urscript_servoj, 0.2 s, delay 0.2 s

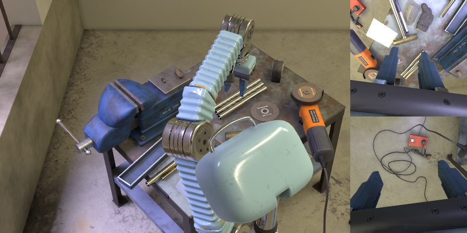R joints -47 32 -9 55 -11 106 37, 451 21 775, 0 0 -100, 0 100 0, 94. L joints 21 -9 6 78 -21 100 1, 335 446 786, 6 6 -100, -39 92 4, 36. Torso joints 132. Camera -528 -399 1916, 42 56 -72, 76 -65 -6
servoj([-0.8175, 0.5619, -0.1500, 0.9585, -0.1969, 1.8455, 0.6480]) # right
rq_move(0) # right
servoj([0.3737, -0.1521, 0.1067, 1.3652, -0.3714, 1.7405, 0.0192]) # left
rq_move(158) # left
set_torso([0.132])

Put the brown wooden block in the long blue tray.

servoj([0.4739, -0.0573, -0.0147, 1.3213, -0.3848, 1.5553, 0.1289]) # left
